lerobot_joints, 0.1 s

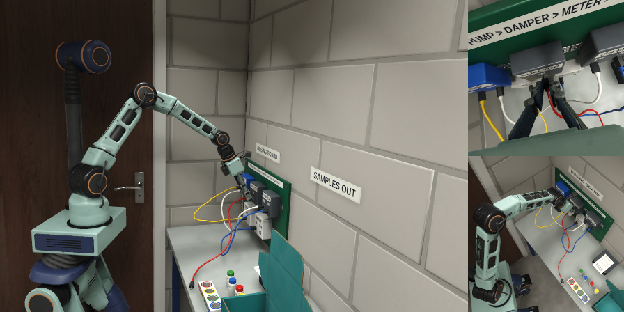R joints -57 34 -28 94 16 30 4, 565 361 237, 43 17 -89, 36 -93 0, 15. Torso joints 389. Base. Camera 588 -1190 700, -5 98 -19, 100 6 4
{"j1.pos": -57.5, "j2.pos": 33.5, "j3.pos": -28.0, "j4.pos": 93.8, "j5.pos": 16.0, "j6.pos": 29.7, "j7.pos": 3.7, "grip.pos": 11, "t1.pos": 388.6, "forward.pos": 0.0, "left.pos": 0.0, "turn_left.pos": 0.0}

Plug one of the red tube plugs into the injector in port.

{"j1.pos": -56.5, "j2.pos": 35.1, "j3.pos": -27.6, "j4.pos": 91.9, "j5.pos": 16.4, "j6.pos": 28.4, "j7.pos": 3.4, "grip.pos": 0, "t1.pos": 388.5, "forward.pos": 0.1, "left.pos": 0.0, "turn_left.pos": 0.0}
